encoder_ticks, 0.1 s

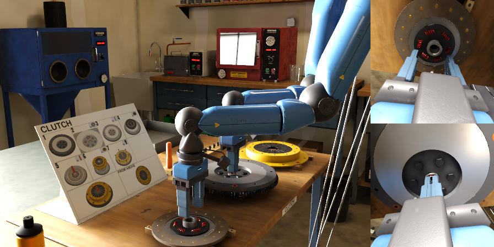R joints -25 1 91 0 -92 55, 406 -60 891, 0 0 -100, -49 -87 0, 4. L joints 6 16 73 0 -89 -36, 532 265 901, 0 0 -100, -49 -87 0, 58. Torso joints 839. Base. Camera 488 1207 1343, 6 -97 -23, -100 -6 -1
1758,2058,3082,2047,1003,2672,4,2121,2234,2878,2051,1033,1642,58,839,0,0,2048

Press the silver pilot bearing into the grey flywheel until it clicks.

1758,2059,3076,2047,1008,2672,7,2121,2234,2877,2051,1033,1642,58,839,0,0,2048
